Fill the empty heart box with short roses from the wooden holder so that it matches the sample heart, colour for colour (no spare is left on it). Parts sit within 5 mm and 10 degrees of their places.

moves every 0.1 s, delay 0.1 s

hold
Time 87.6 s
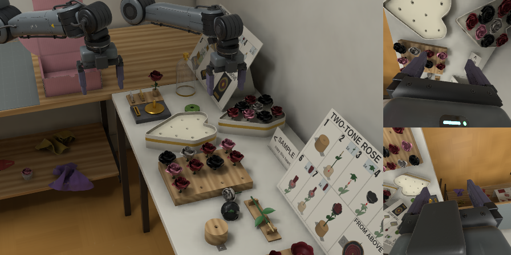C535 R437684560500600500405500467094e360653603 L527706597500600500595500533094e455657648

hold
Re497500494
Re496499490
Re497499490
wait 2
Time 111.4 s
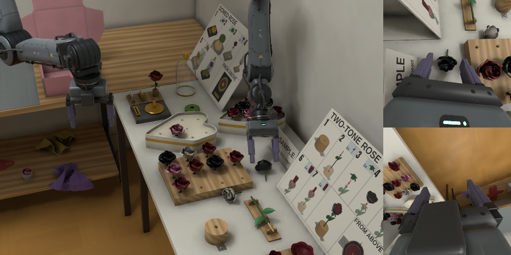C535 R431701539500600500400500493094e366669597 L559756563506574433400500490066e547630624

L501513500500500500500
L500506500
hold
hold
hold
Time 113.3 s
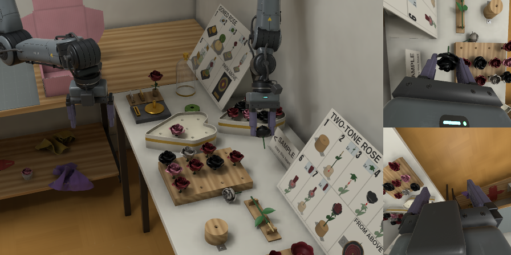C535 R431701539500600500400500493094e366669597 L552725569500589454402491483047e558594633

L455494527517494508500
L454501528516493507500
L454502529516493507500
L454502529516493506500
L455501528517493506500
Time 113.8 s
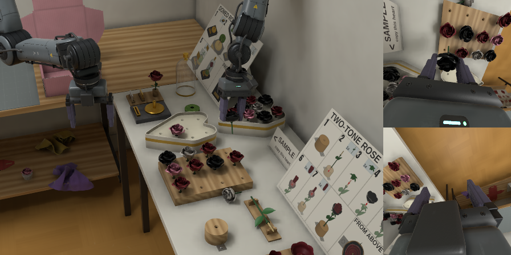C535 R431701539500600500400500493094e366669597 L527724585492598482407486467047e558593633

L454501528517493506500
L454500528517493505500
L454500529517494504500
L454501529517494504500
L454503529517494504500e493529478
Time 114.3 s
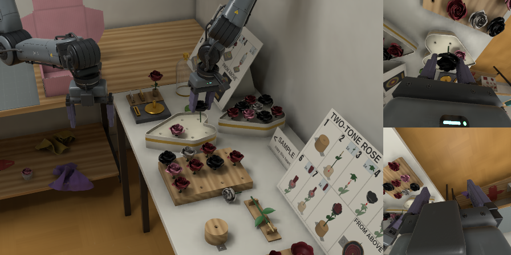C535 R431701539500600500400500493094e366669597 L502724600483598512413491452047e557604626

L455505529517494504500
L459506525516496503500
L466507522513497502500
L481505512507498501500
hold
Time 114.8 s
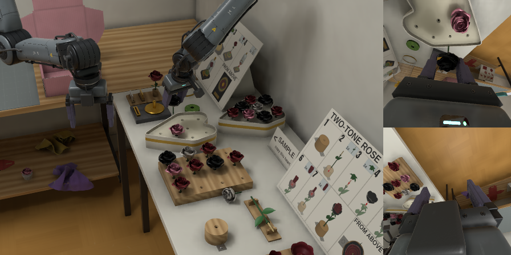C535 R431701539500600500400500493094e366669597 L482727613477591534417500444047e551619616

L501500501501500500500
L500500500
hold
hold
hold
L500514500499500500500
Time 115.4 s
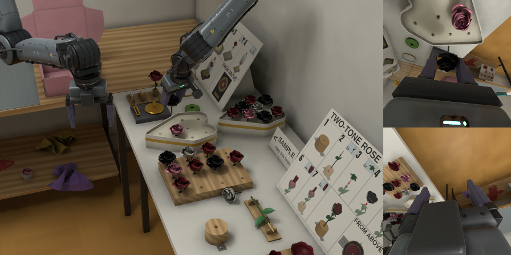C535 R431701539500600500400500493094e366669597 L483727613477591535417500444047e551619616

L500528500498500500500
L499529501498500500500
L500524500
L501520499
L500518499
